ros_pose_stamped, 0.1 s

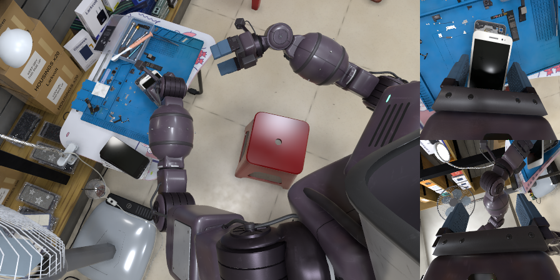R 744 67 249, 11 97 -22, -3 -22 -98, 94. L 834 250 71, 56 17 -81, 31 -95 2, 76. Camera 336 277 1017, 26 -11 -96, -41 -91 0
right_pose: {position: {x: 0.7435, y: 0.0666, z: 0.2491}, orientation: {x: -0.779, y: 0.046, z: -0.033, w: 0.625}}
right_gripper: {position: 0.0935}
left_pose: {position: {x: 0.8343, y: 0.2501, z: 0.0713}, orientation: {x: -0.939, y: -0.151, z: -0.305, w: 0.041}}
left_gripper: {position: 0.0758}

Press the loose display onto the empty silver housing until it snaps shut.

right_pose: {position: {x: 0.7434, y: 0.0663, z: 0.2504}, orientation: {x: -0.779, y: 0.045, z: -0.033, w: 0.625}}
left_pose: {position: {x: 0.8349, y: 0.2482, z: 0.0599}, orientation: {x: -0.936, y: -0.165, z: -0.305, w: 0.054}}
left_gripper: {position: 0.0658}
